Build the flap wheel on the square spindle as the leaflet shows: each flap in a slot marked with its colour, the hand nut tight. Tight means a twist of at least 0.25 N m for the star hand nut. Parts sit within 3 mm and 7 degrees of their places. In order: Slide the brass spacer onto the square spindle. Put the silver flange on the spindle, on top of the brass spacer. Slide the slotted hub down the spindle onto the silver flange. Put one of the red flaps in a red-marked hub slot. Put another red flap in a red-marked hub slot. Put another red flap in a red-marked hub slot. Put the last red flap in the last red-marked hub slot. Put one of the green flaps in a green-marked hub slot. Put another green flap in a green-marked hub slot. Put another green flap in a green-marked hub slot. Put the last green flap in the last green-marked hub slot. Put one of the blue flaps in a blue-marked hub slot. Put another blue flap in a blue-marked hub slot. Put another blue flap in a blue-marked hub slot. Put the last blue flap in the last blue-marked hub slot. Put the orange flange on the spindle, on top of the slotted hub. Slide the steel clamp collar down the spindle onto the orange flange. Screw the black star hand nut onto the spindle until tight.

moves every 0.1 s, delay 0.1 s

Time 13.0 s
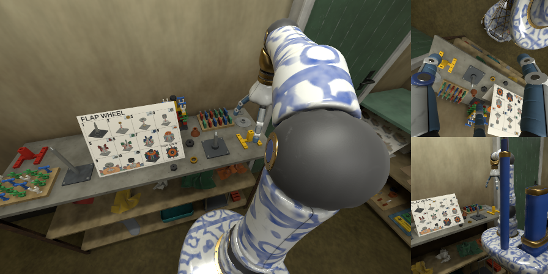C545 R543587353500600499404500472142t500418647i571541647m429541647e526530273

hold
R495505502500502500500t500506500i495497500m505497500
R488513504500505500500t500512500i490494500m510494500
R477524508500509500500t500511500i490494500m510494500
R467535511500512500500t500509499i491495499m509495499
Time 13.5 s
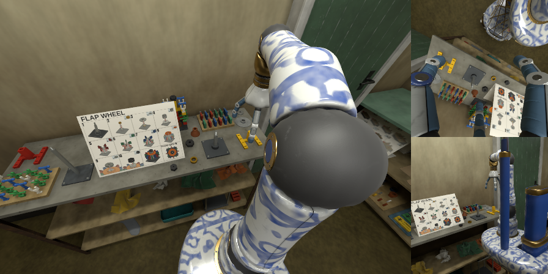C545 R539590354500600499403500476130t500427647i563536647m437536647e526530274

R461542513500513500500t500506500i491495500m509495500
R458545513501514501500t500505500i490495500m510495500
R458545514501514501500t500506500i490494500m510494500
R457545514501514501500t500507500i490494500m510494500
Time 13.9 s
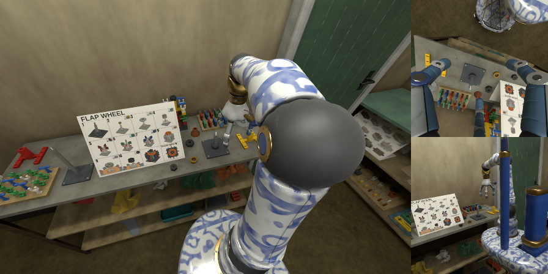C545 R523608359500600499400500496107t500435647i552530647m448530647e525531279

R457545515501514500500t500508500i490494500m510494500
R457546514501514500500t500508500i490494500m510494500
R458546514501514501500t500508500i490494500m510494500
R458546514501514501500t500508500i490494500m510494500
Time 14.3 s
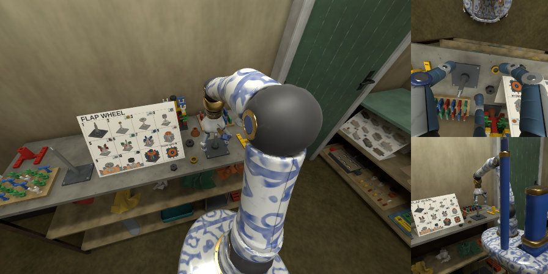C545 R505628366501600499401501516082t500445647i540523647m460523647e524533291

R459547513501514501500t500509500i495497500m505497500
R461547513501514501500t500511500i495497500m505497500
R469544511501513501500t500512500i496498500m504498500
R481538507501510501500t500501500i498499500m502499500
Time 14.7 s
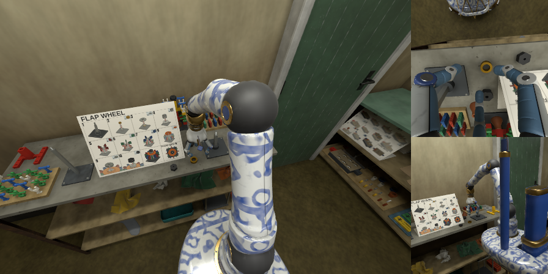C545 R489647371501600499407501536063t500457647i533519647m467519647e518540307

R491528503501506501500t500508498i486492496m513492496
R498516501501503501500t500503500i499499500m501499500
R500507501t500505500i501501500m499501500
R500503500t500502501
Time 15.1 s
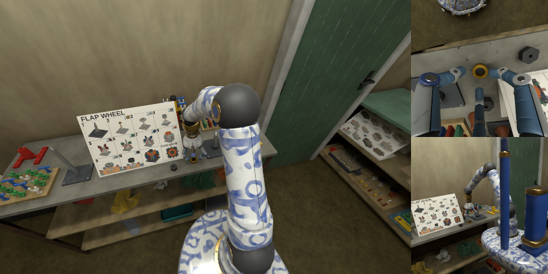C545 R485658372500600499410500543048t500464646i526515646m474515646e514545315

R500501500
hold
hold
R499509502t500503500i498498500m502499500
R498518504t500505499i495497499m505497499
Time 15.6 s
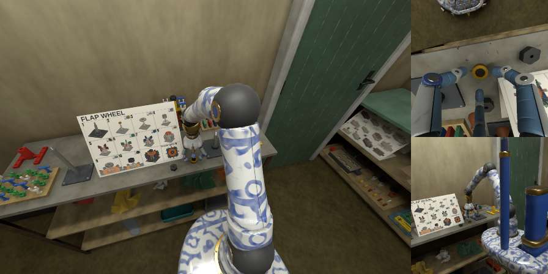C545 R485658372500600500410500543053t500466647i530517646m470517646e514545315

R498519503t500514495i483490494m517490494
R499514501t500502500i498499500m502499500
R500510499t500497502i503502502m497502502
R501508500i508505503
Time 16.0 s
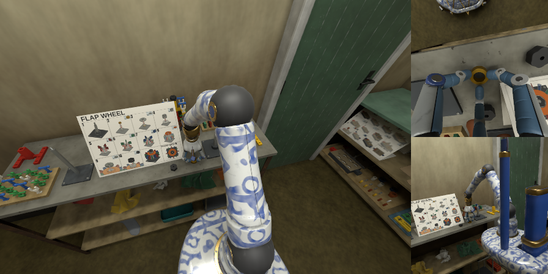C545 R484665373500600500410500543030t500476644i519511643m481511643e512548319

Rt500497501i505503502
Ri502501500
Rt500503500i498499500m503498500
R500501500t500505500i495497500m505497500
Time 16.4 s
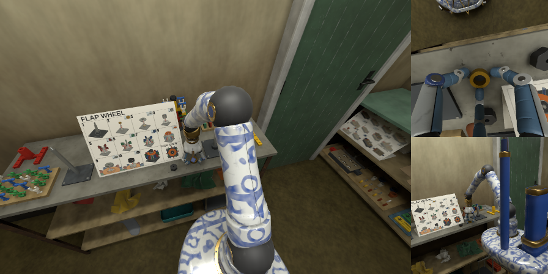C545 R485667373500600500410500543045t500470647i527516647m474515647e512549320

Rt500506500
Rt500505500i496497500m504497500
Rt500505498i494496497m506496497
Rt500515493i481489490m519489490
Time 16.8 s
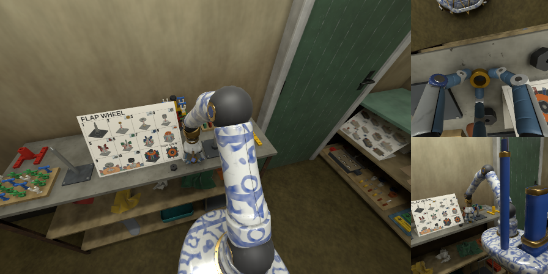C545 R485667373500600500410500543036t500474647i523513647m478513647e512549320

Rt500524488i471484482m529484482
Rt500524488i471484482m528484482
Rt500525486i469483479m530482479
hold
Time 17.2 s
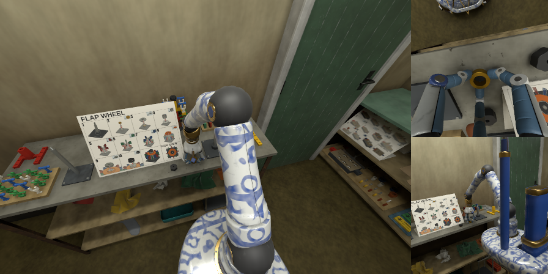C545 R485667373500600500410500543031t500477646i521512645m481512645e512549320

Rt500524487
R500498500t500525487i468482478m531481478
R500493500i467482477m531480477
R500484500
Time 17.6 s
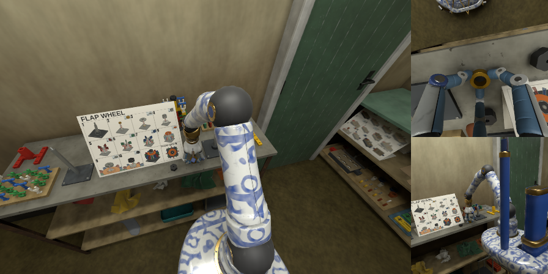C545 R485667373500600500410500543030t500478645i521512645m481512645e512549320

R500467500i467482478
R501452501
R508445507
R517446515
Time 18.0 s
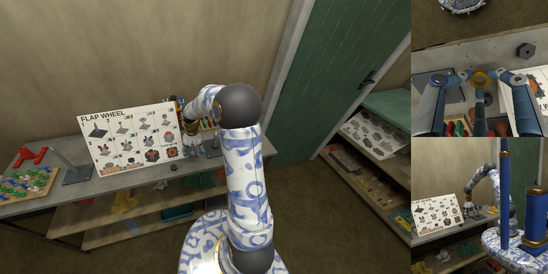C545 R485652374500600500410500543030t500478645i521512645m481512645e514544314

R527452525
R534459532500500499500
R539466536
R540471537
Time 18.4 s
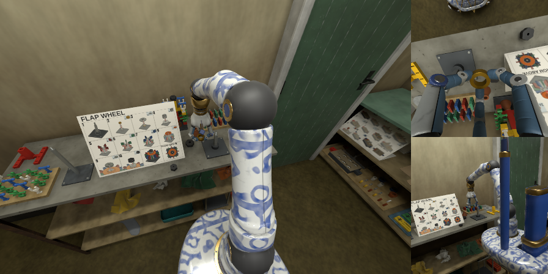C545 R497632385500600500410500543030t500478645i521512645m481512645e519541311

R539476536
R535483532
R524498521
R512512511
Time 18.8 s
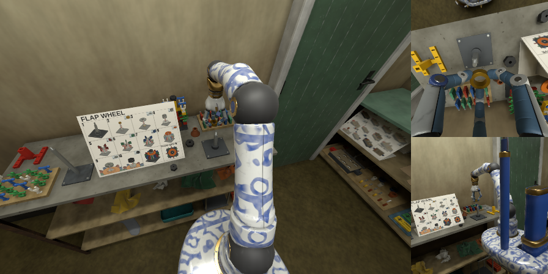C545 R512624398500600500410500543030t500477645i521512645m481512645e524546318

R504515504
R501511501
R500505500
hold
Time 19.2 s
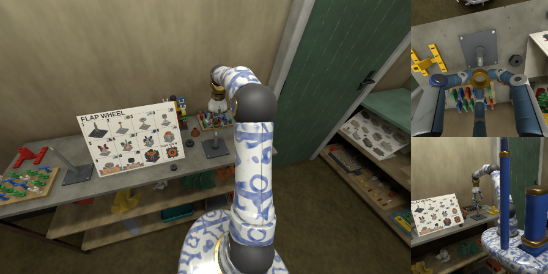C545 R514629400500600500410500543030t500477645i521512645m481512645e525548321

R500500500
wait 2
R500507492
R501512485499500500500
R501510487
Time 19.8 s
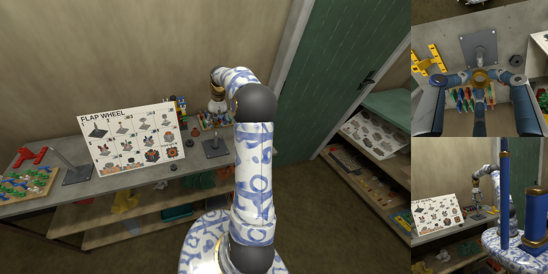C545 R514631399500600500410500543030t500477645i521512645m481512645e525548320

R501506494t500524487i468483479m531481478
R500511498
R500518499
R500521500
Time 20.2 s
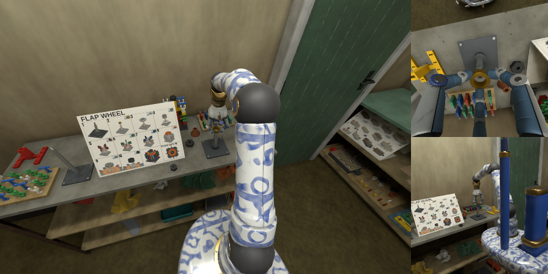C545 R514635395500600499410501543030t500478645i521512645m481512645e525547319

R501518500i467482478m531480477
R501510499
R500504499
R500500500
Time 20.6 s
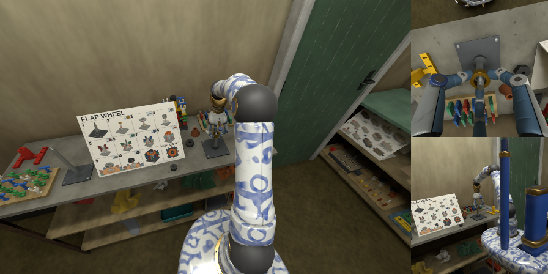C545 R514642395500600499410501543030t500477645i521512645m481512645e525548321

hold
hold
hold
R500510499
R500521499
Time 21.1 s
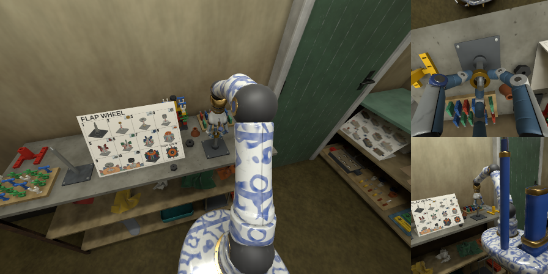C545 R514643395500600499410501543030t500477645i521512645m480512645e525548321

R501530500
R501533500
R501528500
R501521499t500519491i474486485m525485484
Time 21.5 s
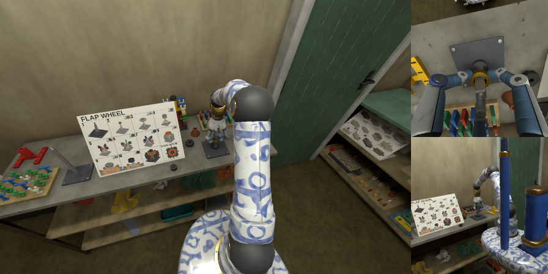C545 R514654395500600499410501543030t500477645i521512645m480512645e525552325

R501512499t500507497i490495496m509494496
R501506500t500499500i500500501m500500501
R501502500t500499500i501500500m499500500
Rt500498500i501500500m499500500
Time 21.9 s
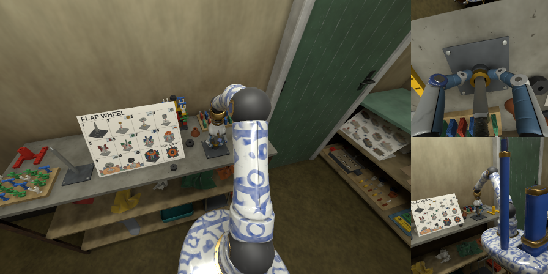C545 R514660395500600499410501543033t500476645i522513646m479513646e525554327

Rt500498500i501501499m499501499
Rt500494500i505502500m495503500
Rt500493501i507504500m492504500
R500495500t500493501
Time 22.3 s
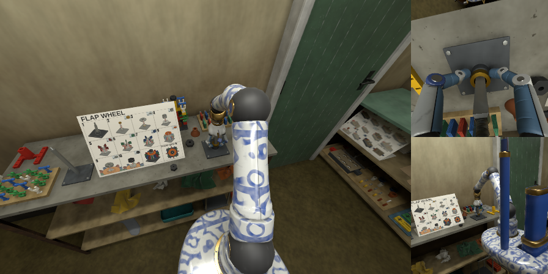C545 R514660395501600499410501543042t500471646i525515646m476515646e525554328

R500485500i503502501
R500473499
R500463499
R500457500
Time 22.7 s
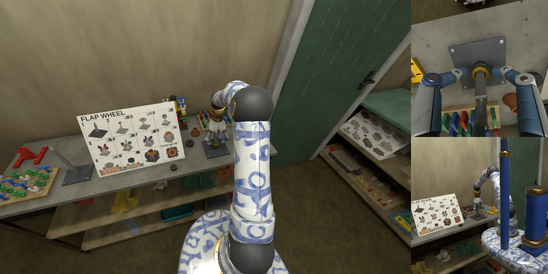C545 R514652395500600500410501543053t500466646i530518647m470517646e525551325

R500454500i499499499
R500452500499503500500t500501500i498498499m501499500
R501450500500508500500t500508498i489494497m510495498
R506463504500514500500t500502500i499499500m502499500
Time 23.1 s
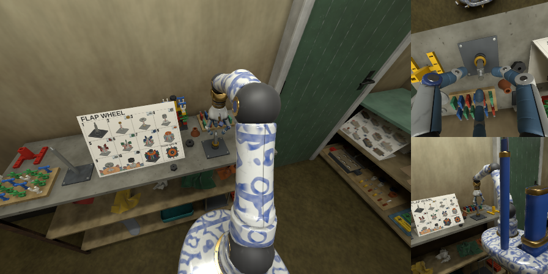C545 R514632395500600500411501546051t500467646i528516646m470517646e525546319

R515485509500519500500t500506498i493496498m507496498
R527508516499522501500t500497501i504502501m497501501
R537523522500523501500
R538526522500521500500
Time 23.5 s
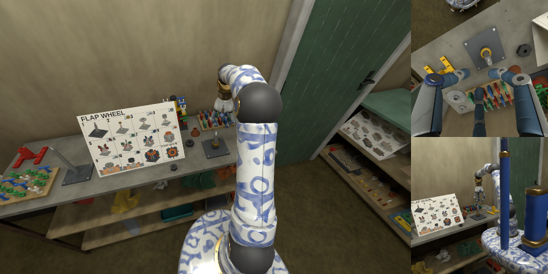C545 R523628400500600499427500569042t500470646i524514645m475514645e526547319

R530522518500517499500i502501501
R518513510501510499500
R508506504501504500500
hold
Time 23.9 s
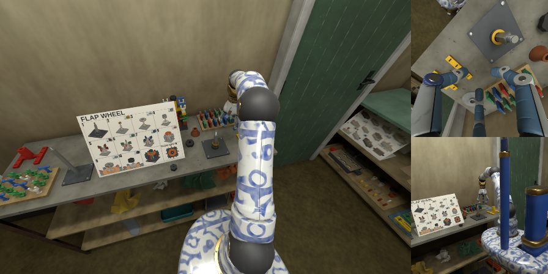C545 R533636406500600499443501582048t500468646i528516647m473515646e529553327

hold
hold
B503499500
B509496498
B518492496
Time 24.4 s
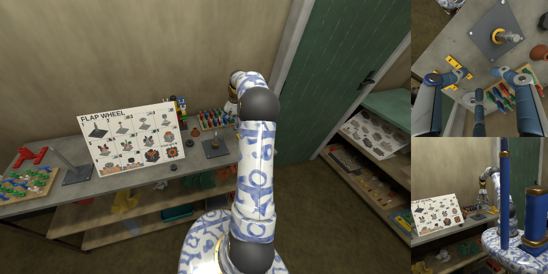C545 R534636406500600500443500582048t500468646i528516647m473515646e530553327

B526488495
R500500501 B533485494
B537483494
B540482493
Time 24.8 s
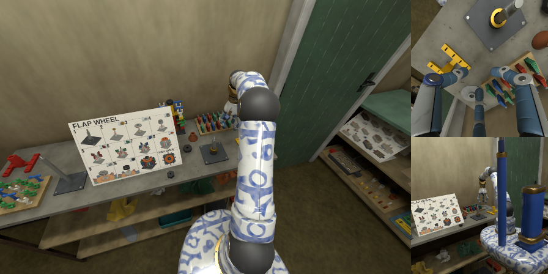C545 R534636406500600500443500582048t500468646i528516647m473515646e530553327

B539482493
B536484493
B531486495
B524489496
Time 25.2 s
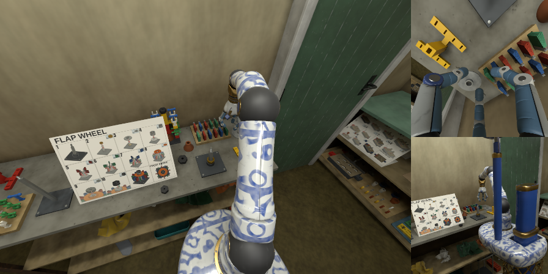C545 R533636406500600500443500582048t500468646i528516647m473515646e530553327

B515493497
hold
hold
hold
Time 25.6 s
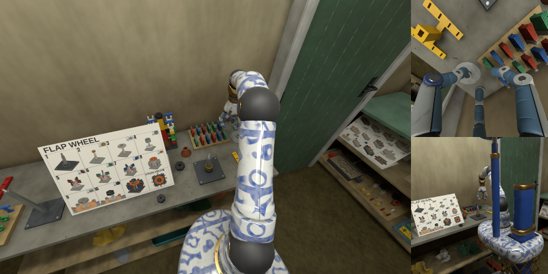C545 R533636406500600500443500582048t500468646i528516647m472515646e530553327

hold
hold
hold
R507504504500505500500
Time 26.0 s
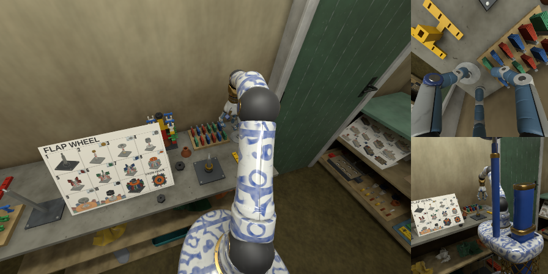C545 R533636406500600500443500582048t500468646i528516647m472515646e530553327

R514509508500511500500
R524515514500517500500
R532519518500521500500
R535524520500523500500
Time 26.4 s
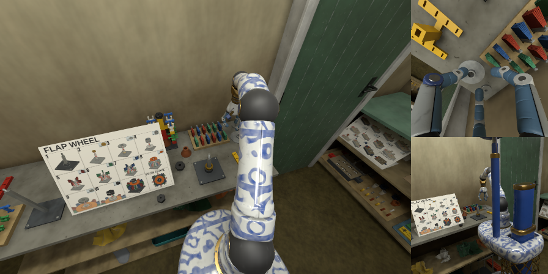C545 R539640409500600500455500590048t500468646i528516647m472515646e531557331

R534527518501522500500
R522528512501519500500
R511526506501514500500
R503519502501508500500
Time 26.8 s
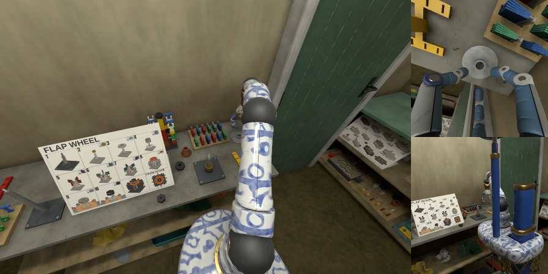C545 R552651416500600499485501599048t500468646i528516647m472515646e536568339

R500512500
R499505500
R500502500
hold
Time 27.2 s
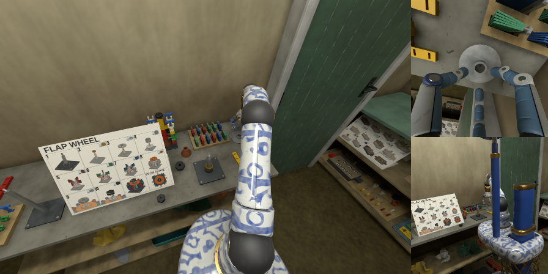C545 R553657416500600500492500600048t500468646i528516647m472515646e536570340

R500500500
hold
hold
R498510499t500502500i498499500m502499500
